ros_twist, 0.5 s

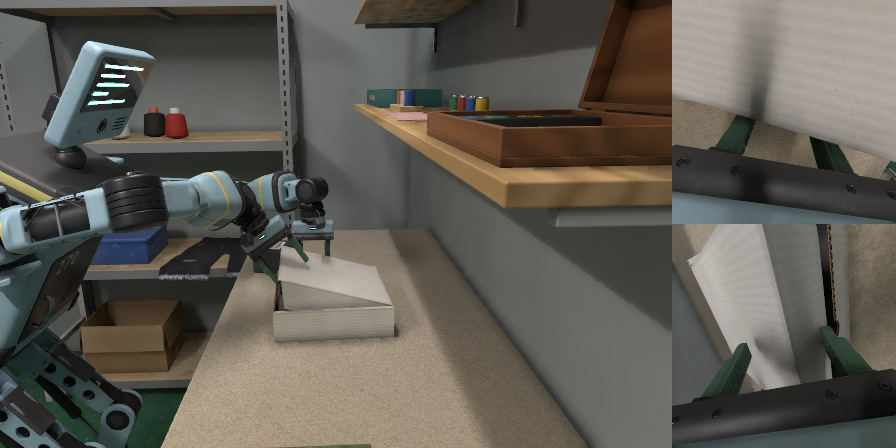R 632 -15 135, 56 4 -83, -83 -5 -56, 80. L 688 132 87, 1 -8 -100, -100 -2 0, 60. Base. Camera 736 -1146 561, 1 96 -27, 100 -1 -1

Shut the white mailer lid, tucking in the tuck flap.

right_twist: {linear: {x: 0.006, y: 0.000, z: -0.002}, angular: {x: 0.00, y: 0.00, z: 0.00}}
right_gripper: {position: 0.080}
left_twist: {linear: {x: 0.000, y: 0.000, z: 0.000}, angular: {x: 0.00, y: 0.00, z: 0.00}}
left_gripper: {position: 0.060}
cmd_vel: {linear: {x: 0.000, y: 0.000}, angular: {z: 0.000}}
